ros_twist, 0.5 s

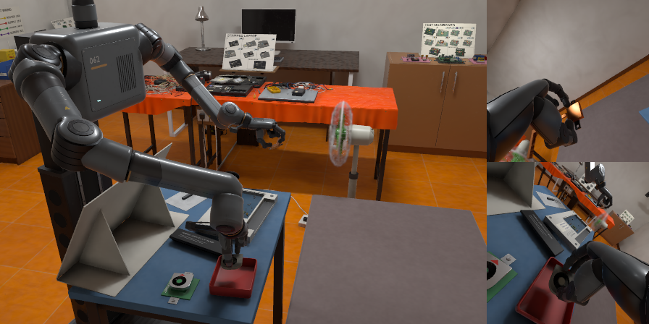R 562 -114 858, 0 0 -100, -31 95 0, 38, tips 16 19 124, 26 71 125, 6 76 124, -14 43 56. L 423 503 920, 42 21 -88, -80 -37 -47, 14, tips 17 -26 108, 26 -67 110, 6 -45 63, -14 -43 57. Base. Camera 1025 -910 1558, -42 80 -42, 89 46 -2

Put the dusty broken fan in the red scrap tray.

right_twist: {linear: {x: -0.001, y: -0.002, z: -0.020}, angular: {x: 0.00, y: 0.00, z: 0.00}}
right_gripper: {position: 0.023}
right_thumb: {thumb_x: 0.000, thumb_y: 0.000, thumb_z: 0.000}
right_index: {index_x: 0.000, index_y: 0.000, index_z: 0.000}
right_middle: {middle_x: 0.000, middle_y: 0.000, middle_z: 0.000}
right_ring: {ring_x: 0.000, ring_y: 0.000, ring_z: 0.000}
left_twist: {linear: {x: 0.000, y: 0.000, z: 0.000}, angular: {x: 0.00, y: 0.00, z: 0.00}}
left_gripper: {position: 0.000}
left_thumb: {thumb_x: 0.000, thumb_y: 0.000, thumb_z: 0.000}
left_index: {index_x: 0.000, index_y: 0.000, index_z: 0.000}
left_middle: {middle_x: 0.000, middle_y: 0.000, middle_z: 0.000}
left_ring: {ring_x: 0.000, ring_y: 0.000, ring_z: 0.000}
cmd_vel: {linear: {x: 0.000, y: 0.000}, angular: {z: 0.000}}
